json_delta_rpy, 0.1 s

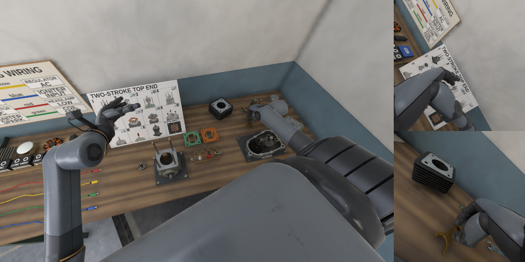R 438 -579 38, -1 0 -100, 97 -25 -1, 11, tips 16 32 123, 25 60 125, 6 60 124, -13 41 58. L 549 -1 356, 37 -92 -10, -83 -38 40, 96, tips 17 13 122, 29 -106 123, 6 -107 125, -18 -107 121. Base. Camera 113 -35 738, 48 -27 -83, -48 -88 0

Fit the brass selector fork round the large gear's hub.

{"right": {"position": {"x": -2.8, "y": 0.3, "z": 12.1}, "rotation": {"roll": -0.2, "pitch": -0.3, "yaw": -2.7}, "grip": 0.00}}
